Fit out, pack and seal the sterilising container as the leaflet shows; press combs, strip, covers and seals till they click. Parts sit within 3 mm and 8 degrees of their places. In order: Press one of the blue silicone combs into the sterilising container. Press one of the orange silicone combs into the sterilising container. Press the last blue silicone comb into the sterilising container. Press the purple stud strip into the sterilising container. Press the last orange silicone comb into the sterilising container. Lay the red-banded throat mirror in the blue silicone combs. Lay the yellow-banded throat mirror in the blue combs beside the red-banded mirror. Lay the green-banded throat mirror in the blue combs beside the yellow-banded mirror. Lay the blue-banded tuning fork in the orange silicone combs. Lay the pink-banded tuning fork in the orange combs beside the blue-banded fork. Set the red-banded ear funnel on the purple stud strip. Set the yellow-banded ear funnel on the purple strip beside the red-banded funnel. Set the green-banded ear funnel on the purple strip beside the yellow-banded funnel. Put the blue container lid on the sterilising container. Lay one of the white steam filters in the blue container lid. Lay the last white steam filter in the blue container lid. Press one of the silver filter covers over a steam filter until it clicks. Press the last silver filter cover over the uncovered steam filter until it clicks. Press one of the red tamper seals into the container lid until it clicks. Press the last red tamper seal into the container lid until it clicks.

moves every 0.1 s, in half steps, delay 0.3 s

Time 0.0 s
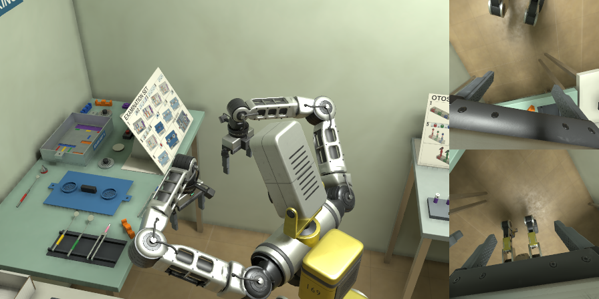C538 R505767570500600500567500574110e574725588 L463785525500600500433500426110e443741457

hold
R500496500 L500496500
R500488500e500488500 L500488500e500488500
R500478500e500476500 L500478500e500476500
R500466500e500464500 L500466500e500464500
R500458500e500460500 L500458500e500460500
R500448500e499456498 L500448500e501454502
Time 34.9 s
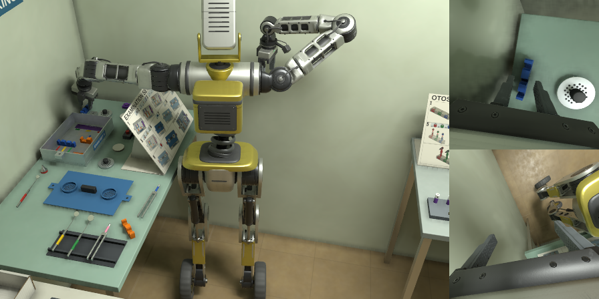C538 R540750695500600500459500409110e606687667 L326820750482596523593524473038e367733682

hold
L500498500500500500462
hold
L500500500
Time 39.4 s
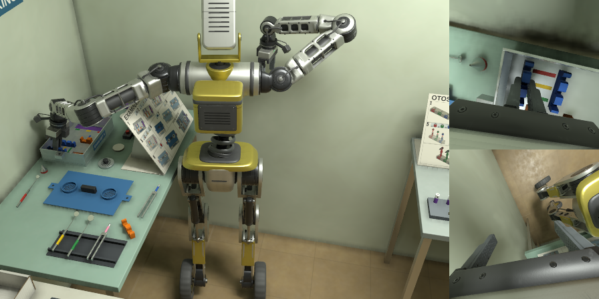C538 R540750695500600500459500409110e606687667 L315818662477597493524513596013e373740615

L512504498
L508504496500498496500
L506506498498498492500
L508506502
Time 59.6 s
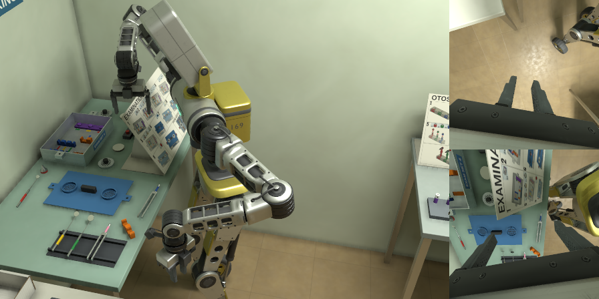C538 R408750624500600500600500502110e402687693 L466796476500600500561501579030e540729491

B498500579
B498500576
B498500572
B498500567
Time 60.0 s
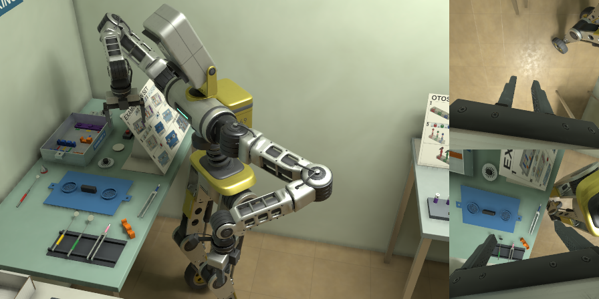C538 R406750606500600500597500526110e384687672 L499796476500600500540501592030e566729509

B498500561
B498500554
L497500500 B498500547
B499500540
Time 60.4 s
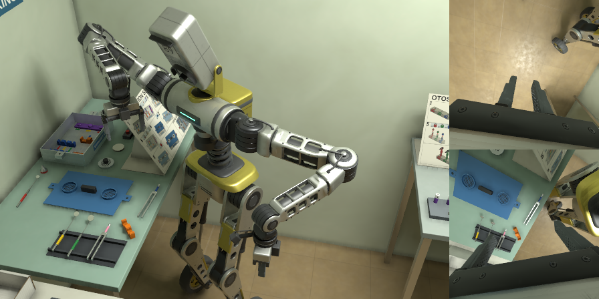C538 R409750591500600500589500546110e373687651 L526796483500600499520501598030e585729528

R498500501 B499500533
B500500525
B500500516
L497500499
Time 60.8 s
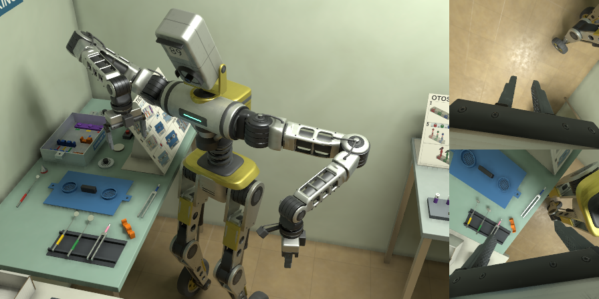C538 R412750581500600500582500557110e369687638 L542796490500600499506501600030e594729541

hold
hold
hold
hold
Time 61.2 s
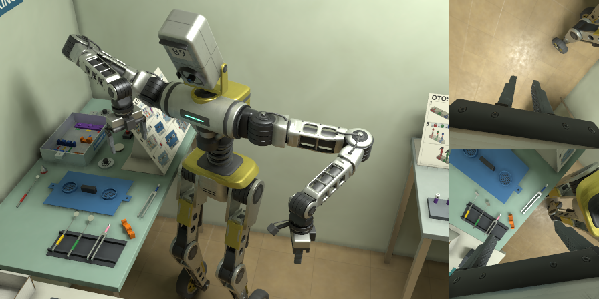C538 R413750578500600500580500560110e368687635 L547796492500600499502501600030e595729544

R498516489
R494538478500502500460
R491564466500504500460
R490584459500506500460
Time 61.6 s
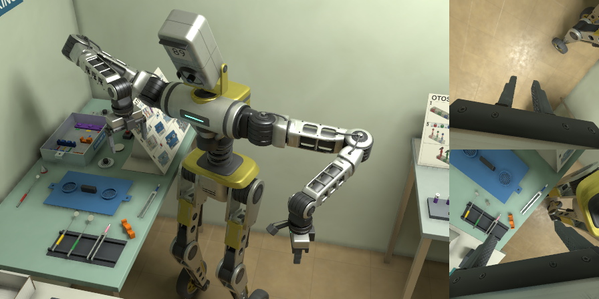C538 R412751578500600500580500560110e368687634 L547796492500600499503501600030e595729544

R490596455500506500472e495512429
R489598453e490530424
R490600452498504501500e486548425
R490600452498506501500e483566429
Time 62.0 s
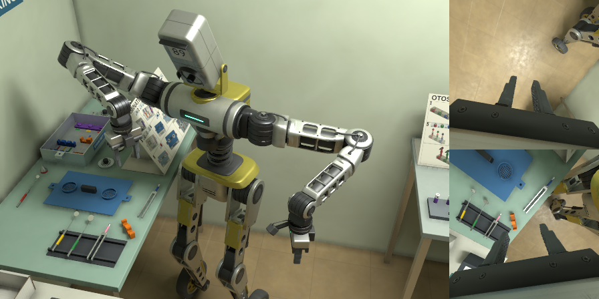C538 R410768570500600501582499557042e366690622 L546796492500600499503501600030e595729544

R489600453498506501500e486572434
R489598453499506498500e491568442
R490596455e496574449
R490588459498504501500e501570455
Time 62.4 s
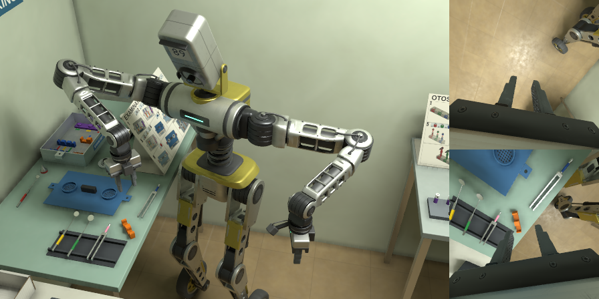C538 R408789560500600501584500554042e363702606 L547796492500600499503501600030e595729544

R493568469498504501500
R495546480
R498524489
hold
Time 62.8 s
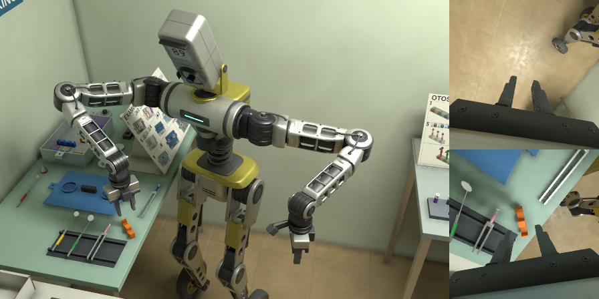C538 R406807552500600501586499552042e363715596 L546796492500600499503501600030e595729544

hold
hold
R498516501500502500500
R498534501
R500548500500502500500e499538494
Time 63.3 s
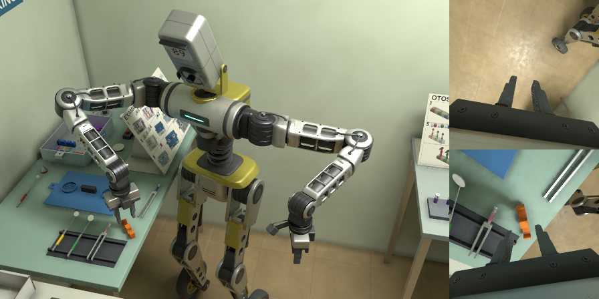C538 R406810550500600500586500552042e364717595 L547796492500600499503501600030e595729544

R502550499e498548497
R500542500e498538497
R500528500e502524496
R500514500
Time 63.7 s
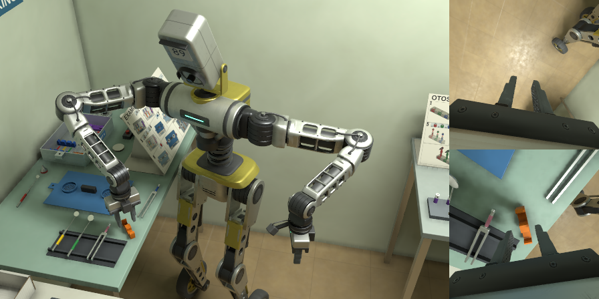C538 R406818550500600500586500550042e364725594 L547796492500600499503501600030e595729544

hold
hold
R500500500500500500460
R500500500500500500460
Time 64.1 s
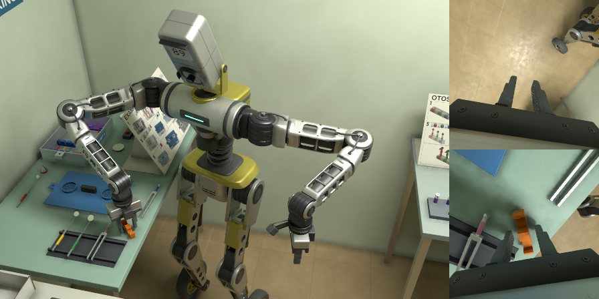C538 R406823550500600500586500550042e364728593 L547796492500600500503500600030e595729544

R500500500500500500460
hold
hold
hold
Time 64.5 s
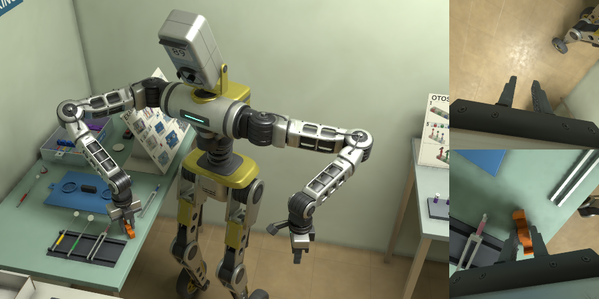C538 R406823550500600500586500550017e364728593 L547796492500600499503501600030e595729544

R496486509498506501500
R488472523497512499500
R476470549494524497500e468494579
R464474572492538495500e462506617
R455478589492546495500e468510647
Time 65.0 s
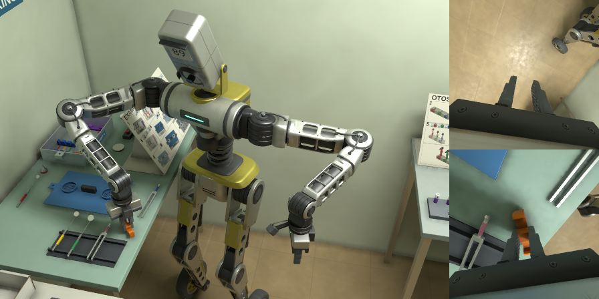C538 R405820552500600499588500547017e362726597 L547796492500600500503500600030e595729544

R450478597492550495500e484512665
R450478599491552493500e504508676
R448478600493552492500
R447476599496554493500
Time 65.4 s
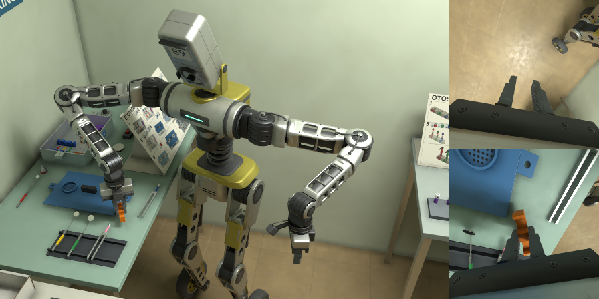C538 R396815570502600493598499517017e356728626 L546796492500600500503500600030e595729544

R447476599499554491500
R447474599499554491500
R447472599502554492500
R444472598502556492500
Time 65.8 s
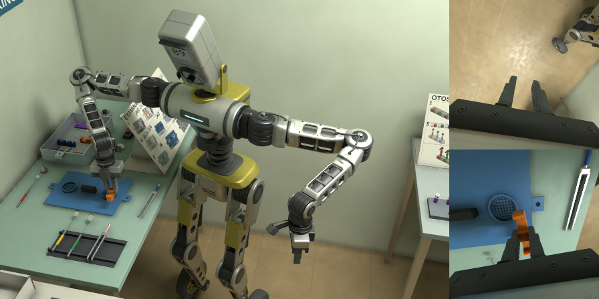C538 R385810591504599487597493478017e366729663 L547796492500600500503500600030e595729544

R441472597505556492500e598508584
R441468597508558493500e588508562
R440466596510558494500e573508545
R439464594511560496500
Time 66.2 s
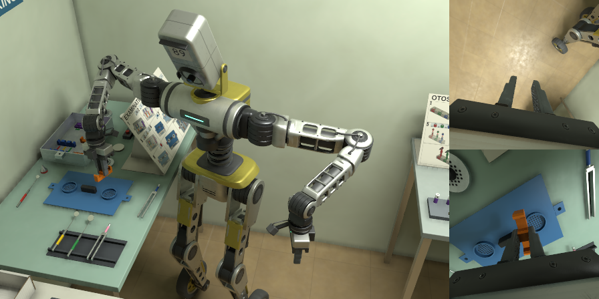C538 R373804612505599486580488442017e388731687 L547796492500600499503501600030e595729544

R438464592514560496500
R436464591515560498500e522494510
R436466591517562501500e512496505
R436478589518562503500e504492502
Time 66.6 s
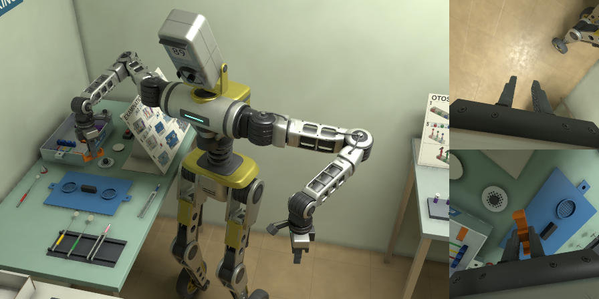C538 R361796632504600492547491412017e401732694 L547796492500600500503500600030e595729544

R437494586519560505500e495490499
R442526578517554506500e487500494
R450558569516548507500
R464582549510534506500
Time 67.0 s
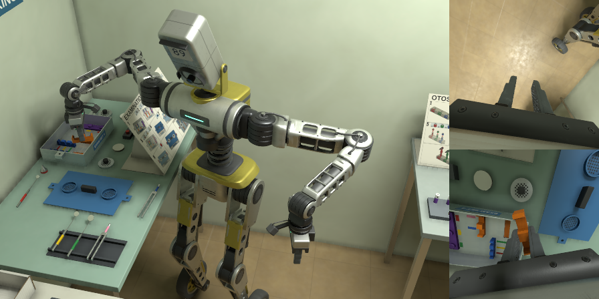C538 R347791651502600503504503400017e402730695 L547796492500600499503501600030e595729544

R478592529506520506500
R488582514503510505500e479514489
R496562505501504502500e486512492
R498534501e492510495
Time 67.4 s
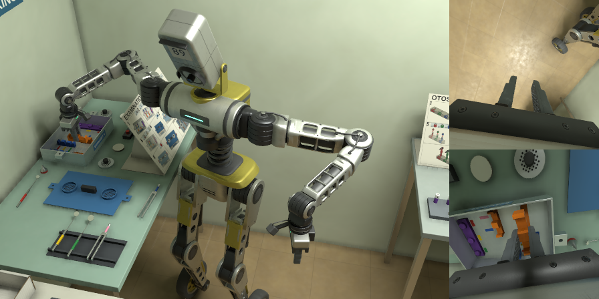C538 R339806662500599511477510403017e398731693 L547796492500600499503501600030e595729544

R500514500500500500500
hold
hold
R500500500
